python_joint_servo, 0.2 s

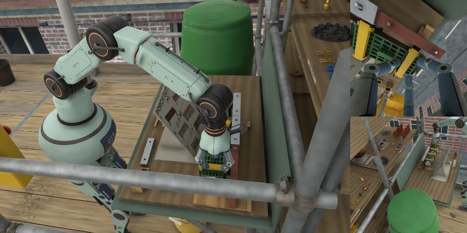R joints 22 44 68 4 64 68, 577 -223 204, 0 3 -100, -3 -100 -3, 43, tips 0 -29 147, 25 15 147, -25 15 147. Torso joints 310. Base. Camera 620 -771 879, -21 73 -65, 98 18 -11
arm.servo_j([0.380, 0.771, 1.183, 0.066, 1.118, 1.190])
arm.gripper.move(0.043)
arm.move_thumb(0.000, -0.029, 0.147)
arm.move_index(0.025, 0.015, 0.147)
arm.move_middle(-0.025, 0.015, 0.147)
torso.move(0.310)
base.move(0.000, 0.000, 0.000)

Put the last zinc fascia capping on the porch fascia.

arm.servo_j([0.380, 0.769, 1.177, 0.066, 1.126, 1.190])
arm.gripper.move(0.044)
arm.move_thumb(0.000, -0.032, 0.147)
arm.move_index(0.028, 0.016, 0.147)
arm.move_middle(-0.028, 0.016, 0.147)
